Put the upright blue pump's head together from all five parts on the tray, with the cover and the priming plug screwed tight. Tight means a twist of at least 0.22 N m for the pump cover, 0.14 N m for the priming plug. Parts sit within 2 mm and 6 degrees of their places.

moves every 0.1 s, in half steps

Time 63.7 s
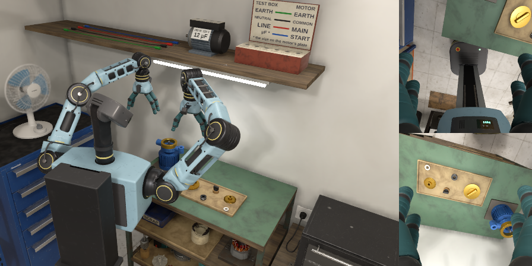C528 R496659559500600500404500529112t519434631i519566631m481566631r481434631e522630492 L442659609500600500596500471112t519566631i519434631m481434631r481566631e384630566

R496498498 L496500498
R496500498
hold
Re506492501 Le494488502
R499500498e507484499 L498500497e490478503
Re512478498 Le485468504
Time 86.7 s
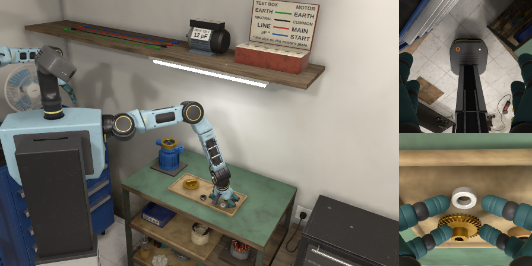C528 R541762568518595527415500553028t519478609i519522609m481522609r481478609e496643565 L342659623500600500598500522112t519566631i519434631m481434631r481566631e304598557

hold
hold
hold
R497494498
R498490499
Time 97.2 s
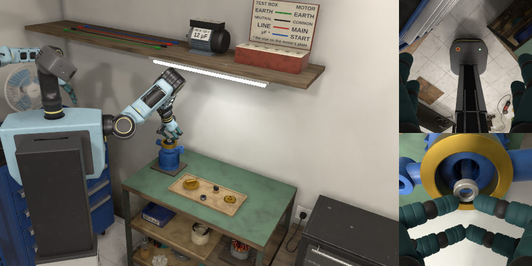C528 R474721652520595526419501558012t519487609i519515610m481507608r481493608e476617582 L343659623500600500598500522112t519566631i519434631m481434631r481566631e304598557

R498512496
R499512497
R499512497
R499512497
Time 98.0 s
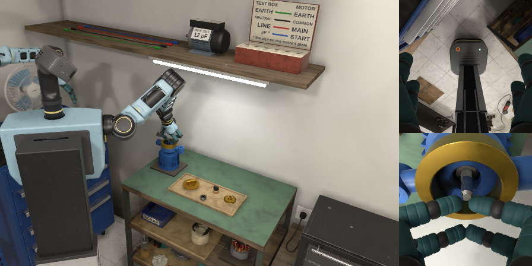C528 R474725652519595526419501558003t519491609i519510608m481506610r481494610e476619583 L343659623500600500598500522112t519566631i519434631m481434631r481566631e304598557

Rt500504500i500501501
Rt500495500i500505500m500508499r500492499
Rt500484500i500516500m500517499r500483499
R499496497t500483500i500517500
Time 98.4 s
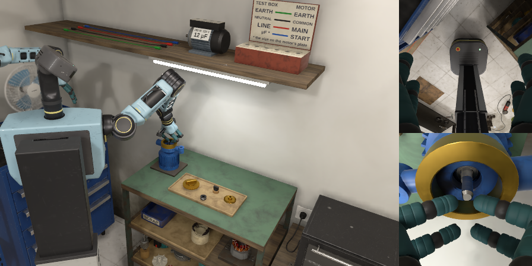C528 R474725652519595526419501558014t519486609i519515609m481513610r481487610e476619583 L343659623500600500598500522112t519566631i519434631m481434631r481566631e304598557

Rt500490500i500509500m500510499r500490499
Rt500498500i500502500
R498498496i500498500
hold
R498494496
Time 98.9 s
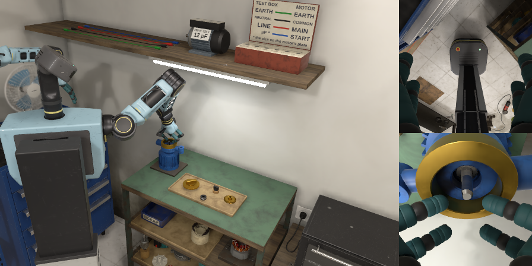C528 R474724652520595526419501558031t519477609i519523609m481523609r481477609e476619583 L343659623500600500598500522112t519566631i519434631m481434631r481566631e304598557

R498488496
R498470496
R498454496
R498440499
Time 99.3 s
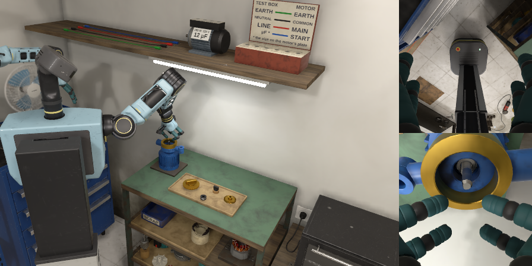C528 R474720652519595526419501558030t519477609i519523609m481523609r481477609e477617581 L343659623500600500598500522112t519566631i519434631m481434631r481566631e304598557

R499438497
R498452499
hold
hold
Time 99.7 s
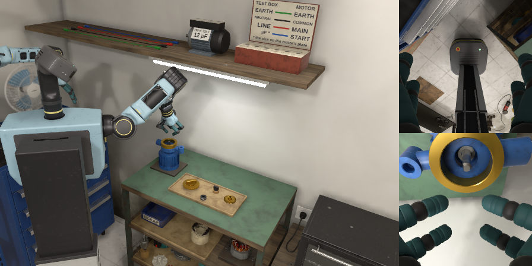C528 R474713652519595526419501558030t519477609i519523609m481523609r481477609e478615577 L343659623500600500598500522112t519566631i519434631m481434631r481566631e304598557

hold
hold
hold
Rt500498503i500502503m500502503r500498503
Rt500489513i500511513m500511513r500489513
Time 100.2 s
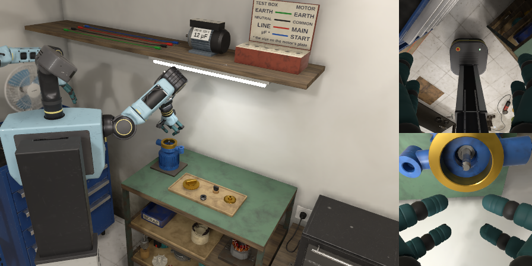C528 R474712652520595526419501558033t519475612i519524611m481524611r481476611e478615577 L343659623500600500598500522112t519566631i519434631m481434631r481566631e304598557

Rt500476520i500526521m500526521r500474521
Rt500465517i500534518m500534518r500466518
Rt500470508i500531510m500531510r500469510
Ri500517503m500517503r500483503
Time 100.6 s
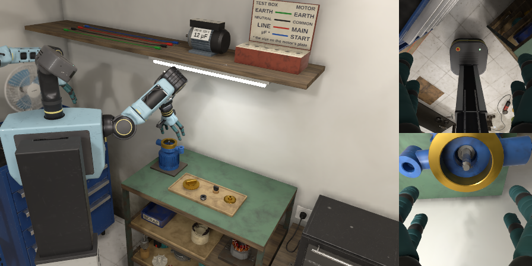C528 R474713652520595526419501558100t519440632i519556632m481556631r481444631e478615577 L343659623500600500598500522112t519566631i519434631m481434631r481566631e304598557

Ri500510500m500510500r500490500
Ri500504499
hold
R501494491t500512500i500489500m500489500r500511500
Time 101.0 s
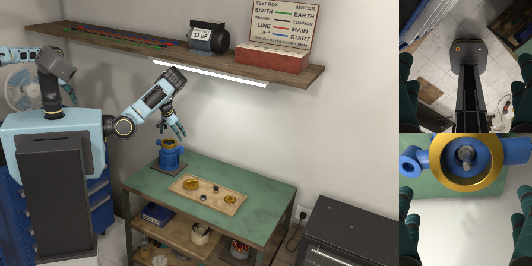C528 R474712652520595526419501558112t519435631i519565631m481566631r481434631e478615577 L343659623500600500598500522112t519566631i519434631m481434631r481566631e304598557

R506486483500498500500m500488500r500512500
R515484467500496500500t500511499i500489499m500489499r500511499e513488471
R528486449500492500500t500511499i500490499m500490499r500510499e521484454
R542492427500488500500t500512500i500490500m500489500r500511500e526482437
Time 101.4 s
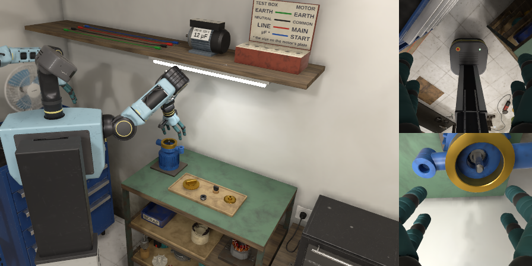C528 R477710647519594527417501556082t519452631i519550631m481551631r481449631e480613573 L343659623500600500598500522112t519566631i519434631m481434631r481566631e304598557

R551496407499484502500t500513500i500488500m500488500r500512500e529480421
R558498392497480501500t500513500i500488500m500488500r500512500e524478409
R563500384497476501500t500512500i500489500m500489500r500511500e519478402
R565506380497470501500t500512500i500488500m500488500r500512500e515482402
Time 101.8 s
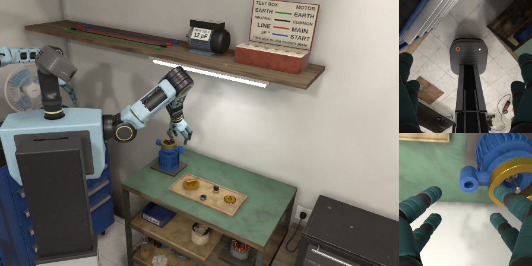C528 R486710632515595528412500547056t519466631i519539631m481539631r481461631e484609558 L343659623500600500598500522112t519566631i519434631m481434631r481566631e304598557

R565514380496466502500t500505500i500488500m500488500r500512500
R564528382495464501500t500505500i500489500m500489500r500511500
R563542384495462501500i500497499m500497499r500503499
R561556390496462500500t500508499i500493498m500493498r500507498
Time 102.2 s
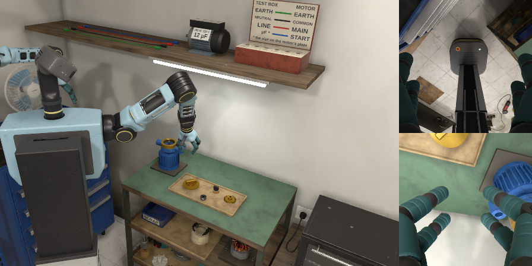C528 R498715611508595529403500526036t519474631i519527631m481527631r481473631e487609542 L343659623500600500598500522112t519566631i519434631m481434631r481566631e304598557

R558566395496464500500t500501499i500497499m500497499r500503499
R554576402496468500500t500503499i500492499m500492499r500508499
R552584405496472500500t500498501i500500501m500500501r500500501
R548588408497476498500
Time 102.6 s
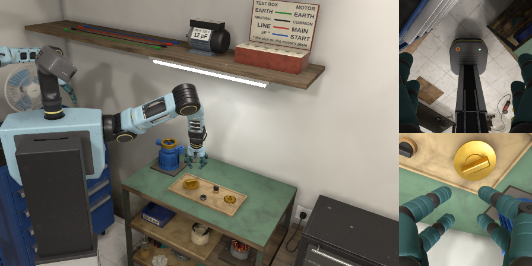C528 R507728596502596529400499508030t519476631i519522630m481522630r481478630e491617532 L343659623500600500598500522112t519566631i519434631m481434631r481566631e304598557

R549590411498480499500
R545588417498484499500
R538584429498488499500
R526576445
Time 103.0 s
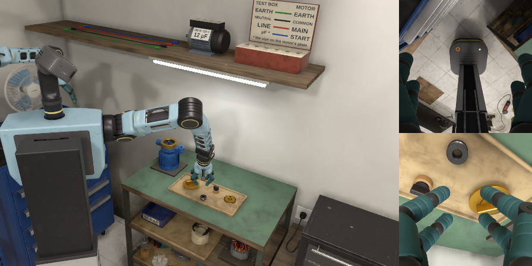C528 R513741585499596529400499500032t519475631i519524631m481524631r481476631e495627526 L343659623500600500598500522112t519566631i519434631m481434631r481566631e304598557

R516568465
R508550479
R503528490498498499500
hold
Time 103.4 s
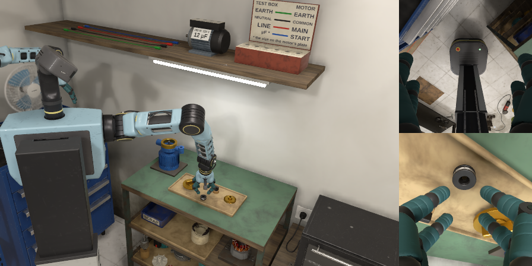C528 R515750580499596528400499499032t519475631i519524631m481524631r481476631e498634526 L343659623500600500598500522112t519566631i519434631m481434631r481566631e304598557

R499502497
hold
hold
R499510497501502498500
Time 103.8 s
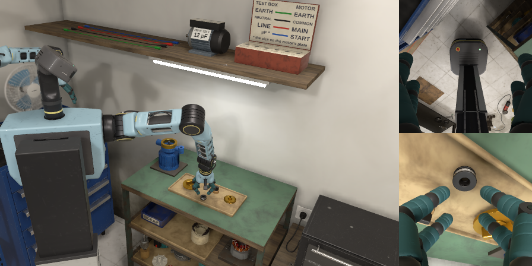C528 R516751580499596528400500498032t519475631i519524631m481524631r481476631e498634527 L343659623500600500598500522112t519566631i519434631m481434631r481566631e304598557

R498520499
R498528499
R498530499
R499520497
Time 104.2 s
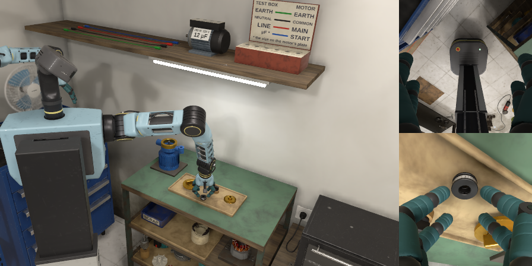C528 R516755580500596528400500499032t519475631i519524631m481524631r481476631e499636529 L343659623500600500598500522112t519566631i519434631m481434631r481566631e304598557

R499510497
hold
hold
hold
R499500497t500506500i500495500m500495500r500505500
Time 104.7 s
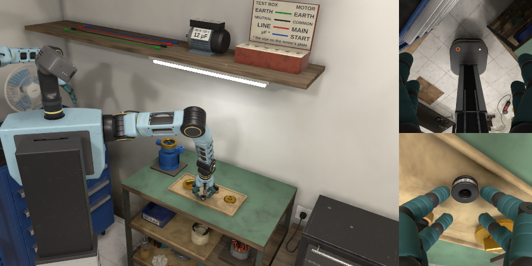C528 R516756580500596528400500499032t519476631i519524631m481524631r481476631e499637529 L343659623500600500598500522112t519566631i519434631m481434631r481566631e304598557

R499502497
Rt500506500i500495500m500495500r500505500
Rt500500499i500500499m500495500r500505500
Ri500500499m500495500r500505500
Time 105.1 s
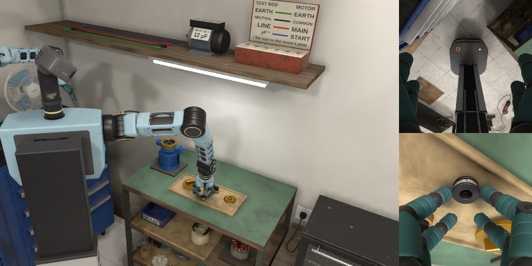C528 R516757580500596528400500499027t518479631i519522631m481518631r481482631e499638529 L343659623500600500598500522112t519566631i519434631m481434631r481566631e304598557

Rm500495500r500505500
Rm500495500r500505500
Rt500499500i500501500m500495500r500505500
Rm500495500r500505500
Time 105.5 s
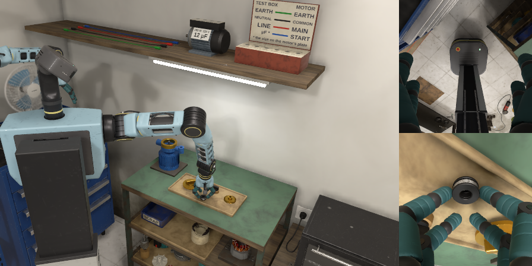C528 R516757580500596528400500499028t518478631i519523631m481512631r481488631e499638530 L343659623500600500598500522112t519566631i519434631m481434631r481566631e304598557

Rm500495500r500505500
Rm500495500r500505500
Rm500495500r500505500
Rt500501500i500498500m500498499r500502499
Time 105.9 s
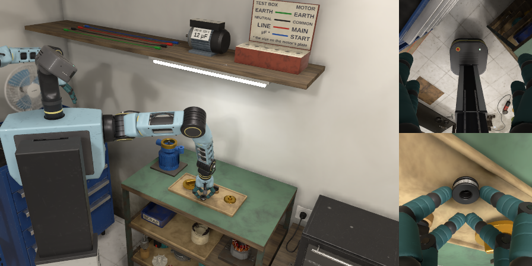C528 R516757580500596528400500499029t518478631i519523631m481507631r481493631e499638530 L343659623500600500598500522112t519566631i519434631m481434631r481566631e304598557

Rt500505499i500492498m500493496r500507496
Rt500504499i500494499m500495497r500505497
hold
hold
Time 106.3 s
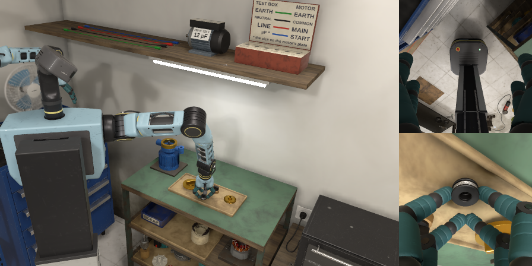C528 R516757580500596528400500499024t518480630i519520630m481506630r481494630e499638530 L343659623500600500598500522112t519566631i519434631m481434631r481566631e304598557

R497484498i500496499m500495498r500505498
R497468501t500503500e494474499
R491442507r500506498e488456493
R484420519i500495499m500494498
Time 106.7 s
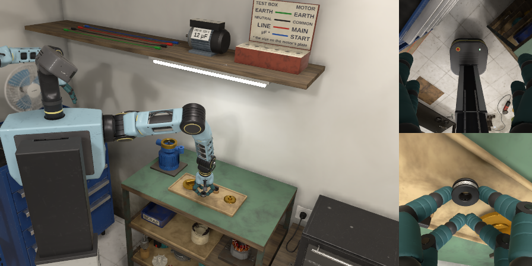C528 R515751581500596528400500499023t518480631i519520630m481506630r481494630e498634529 L343659623500600500598500522112t519566631i519434631m481434631r481566631e304598557

R470404543t500504499i500494499m500493497r500507497
R455394564t500505498i500492498m500491496r500509496
R443390583t500506498i500491497m500490495r500510495
R435390592t500506498i500490497m500489495r500511495
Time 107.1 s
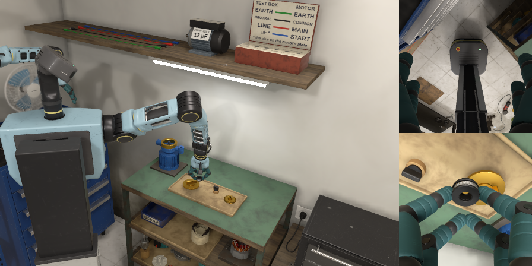C528 R509734591500596528400501499022t518481630i519519630m481506630r481494630e494623530 L343659623500600500598500522112t519566631i519434631m481434631r481566631e304598557

R432392597t500506498i500489496m500488494r500512494
R430396600t500507497
R426408607t500507498
R420424613e500494554
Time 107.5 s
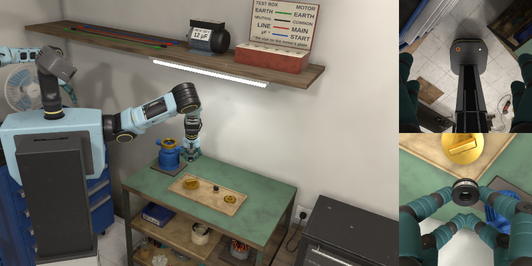C528 R498718608500596527400501499021t518482630i519519630m481506630r481494630e491616534 L343659623500600500598500522112t519566631i519434631m481434631r481566631e304598557

R415446622
R412466627
R410484630
R408498629502500501500
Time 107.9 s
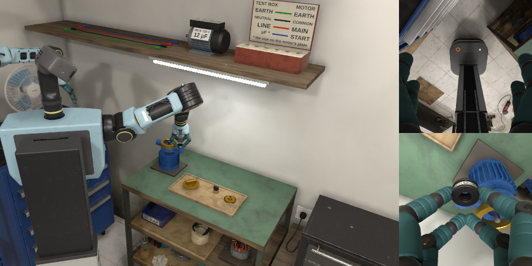C528 R484713629500596527400501498021t518481630i519519630m481506630r481494630e494620547 L343659623500600500598500522112t519566631i519434631m481434631r481566631e304598557

R413504621502500501500
R421506609
R439504587
R456504565e495708544
